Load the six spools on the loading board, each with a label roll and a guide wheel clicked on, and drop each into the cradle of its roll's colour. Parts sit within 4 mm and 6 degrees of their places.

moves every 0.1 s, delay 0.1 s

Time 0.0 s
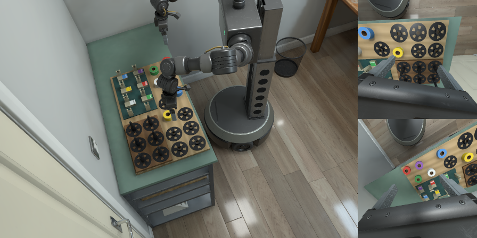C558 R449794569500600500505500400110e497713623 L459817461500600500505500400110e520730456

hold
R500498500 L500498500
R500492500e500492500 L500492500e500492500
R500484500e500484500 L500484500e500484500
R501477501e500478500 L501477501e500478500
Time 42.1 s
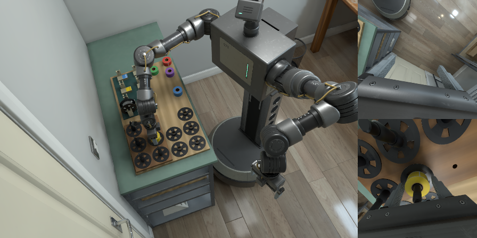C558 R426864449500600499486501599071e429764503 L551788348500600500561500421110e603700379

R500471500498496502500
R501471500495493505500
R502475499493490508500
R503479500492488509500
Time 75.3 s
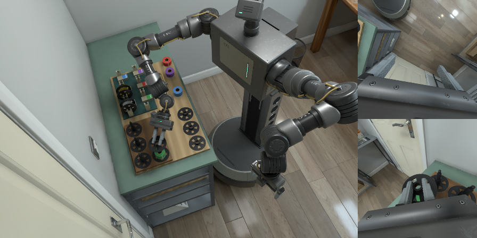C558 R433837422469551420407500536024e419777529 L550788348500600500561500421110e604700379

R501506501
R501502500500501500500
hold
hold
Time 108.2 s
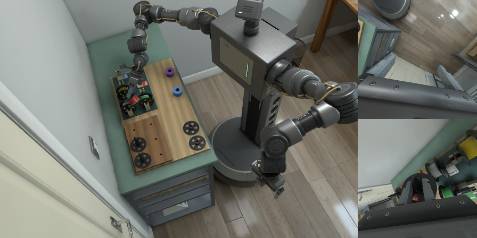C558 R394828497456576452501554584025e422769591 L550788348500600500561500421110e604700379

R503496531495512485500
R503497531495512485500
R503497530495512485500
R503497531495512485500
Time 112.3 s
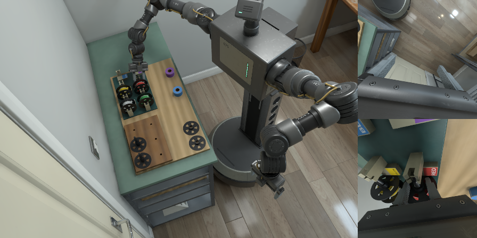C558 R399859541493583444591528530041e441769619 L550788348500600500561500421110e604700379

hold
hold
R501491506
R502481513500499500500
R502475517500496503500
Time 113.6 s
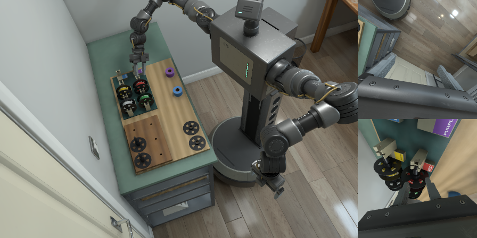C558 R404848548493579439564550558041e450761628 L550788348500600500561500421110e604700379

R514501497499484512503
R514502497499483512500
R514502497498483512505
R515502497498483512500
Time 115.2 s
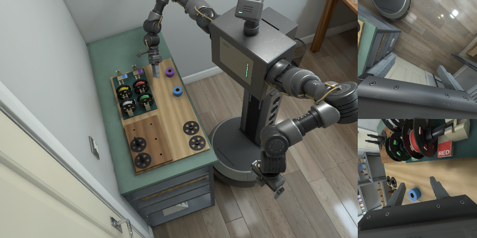C558 R429850543505571430455564562066e455759631 L550788348500600500561500421110e604700379

R517501498498484512503
R517502498498484512500
R517501497498483513500
R517501497499483513500
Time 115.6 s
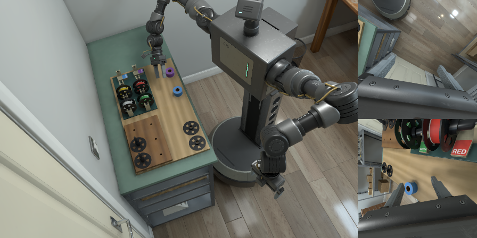C558 R435850542508570429434557549069e455759631 L550788348500600500561500421110e604700379

R517501498499484512500
R517502498499484512500
R518502498498483512500
R518502498498483512500
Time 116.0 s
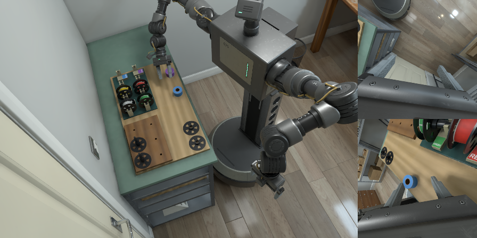C558 R443851541513571431414542527069e455759631 L551788348500600500561500421110e604700379

R517502498499484512500
R516503497499484512500
R515504496498483512500
R512506495498483512500
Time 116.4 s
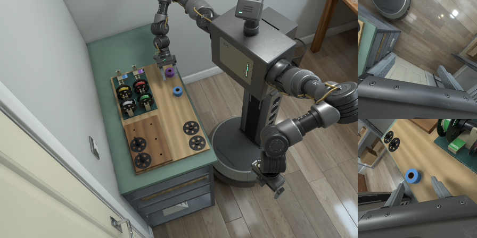C558 R450852540517572432404527505069e454760631 L551788348500600500561500421110e604700379

R510508493499483512500
R508510491499484512500
R506511491499484511500
R505509492499487510500
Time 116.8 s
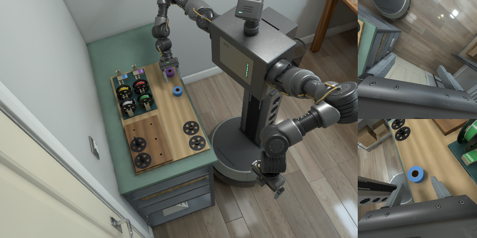C558 R454856537520573435402510481069e450763628 L550788348500600500561500421110e604700379

R503507494499490508500
R502504497499494504500
hold
hold
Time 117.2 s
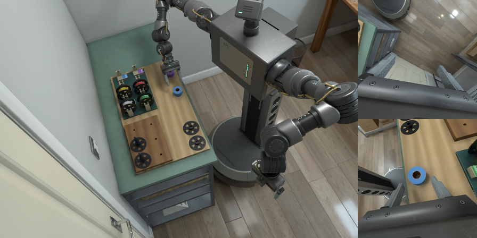C558 R455858535521574437405501469069e449765626 L550788348500600500561500421110e604700379

R500500500500500501500
hold
R501500500500500500500
hold
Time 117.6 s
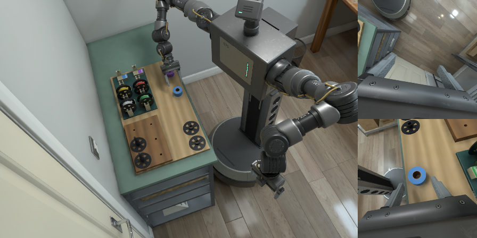C558 R455858535521574437405500469069e449765626 L550788348500600500561500421110e604700379

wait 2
R501505494
R503511489
R505517484
R506519484
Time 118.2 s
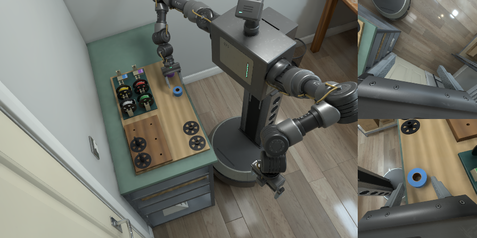C558 R456862531521574437405500469069e445770623 L551788348500600500561500421110e604700379

R505518485
R504514488
R503508493
R501503498
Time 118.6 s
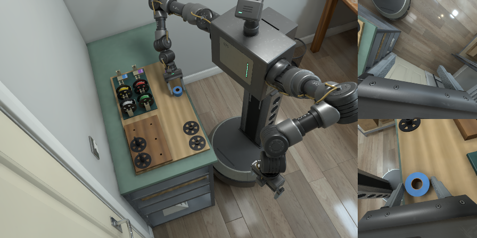C558 R458868526521574437405500469069e442776618 L550788348500600500561500421110e604700379

hold
R500499500500500500483
hold
R500500500
hold
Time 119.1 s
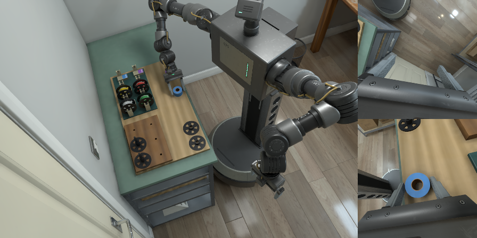C558 R458868526521574437405500469056e442776618 L550788348500600500561500421110e604700379

hold
hold
R499489499500501500495
R497478495500504500500
R491474479500508500500
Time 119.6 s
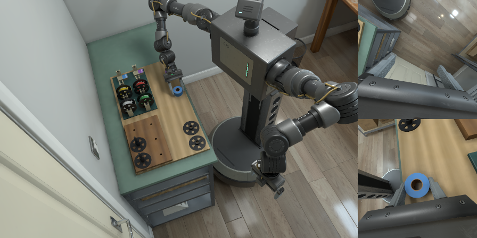C558 R457866526520574436405500470055e442774620 L550788348500600500561500421110e604700379

R484477462500512500500e485504483
R478482450500514500500
R475485446500514500500
R475487445500514500500
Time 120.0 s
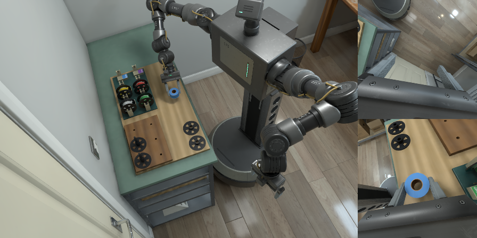C558 R451857510510575434401501486055e434777610 L551788348500600500561500421110e604700379

R476486446499514501500
R476486446499515501500
R476487446500515500500e474505445
R476487445500514500500e475500440
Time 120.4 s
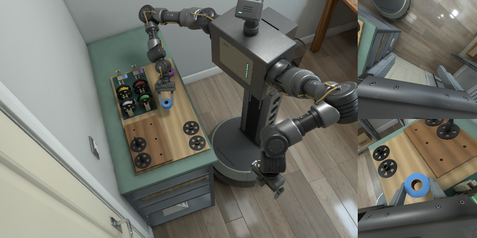C558 R441852488496574433400500506055e424782590 L550788349500600500561500421110e604700379

R475487446500514500500
R476487447500514500500
R476486446500515500500
R477486447500515500500
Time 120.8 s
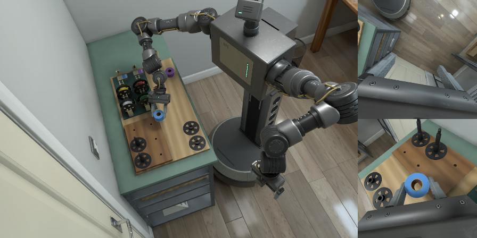C558 R431847465483574435403501526055e417781565 L550788348500600500561500421110e604700379

R476486447500514500500
R476487447500514501500
R476487447500514501500e504487437
R477487447500514500500
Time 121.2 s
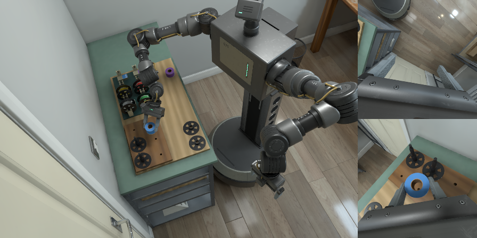C558 R422842446472574439409501542055e416778545 L550788348500600500561500421110e604700379

R476486447500515500500
R477488449500514500500
R479490453500513500500
R485501468500509500500
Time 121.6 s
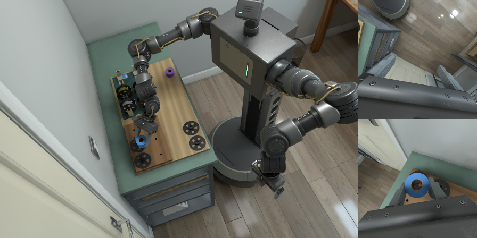C558 R413837424460574446420501560055e421774521 L551788348500600500561500421110e604700379

R492510484500505501500
R497513496
R498506500
R499502501
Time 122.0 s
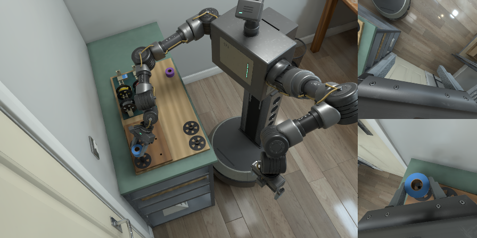C558 R409839415455574450425500567055e426775510 L550788348500600500561500421110e604700379

hold
hold
hold
hold
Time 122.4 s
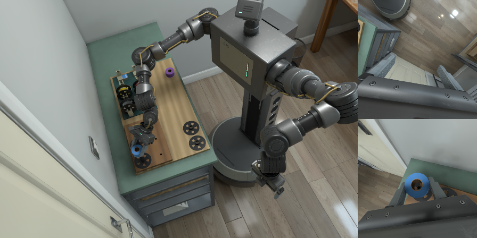C558 R409839415455574450425500566055e426775510 L551788348500600500561500421110e604700379

hold
hold
R501510500500500499500
R501520500
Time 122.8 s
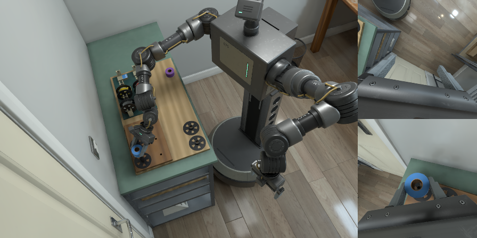C558 R409839415456574450425500566055e426776510 L550788348500600500561500421110e604700379

R501532500
R500536500
R501536501
R500530501499500500500
